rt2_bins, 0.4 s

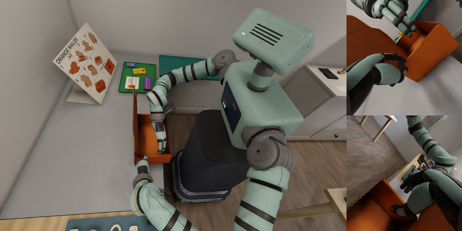R 401 95 875, 2 20 -98, -14 97 19, 38, tips 13 14 104, 18 65 105, 4 65 105. L 472 183 834, 11 -23 -97, -13 96 -25, 0, tips 27 -66 79, 29 -92 101, 5 -33 53. Base. Camera 454 410 1486, -16 -61 -78, -99 7 14

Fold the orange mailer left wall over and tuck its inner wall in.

0 149 74 119 99 92 127 0 128 113 127 128 143 127 128 144 128 151 125 132 128 129 122 255 128 128 128 128 130 129 128 128 128 128 128 128
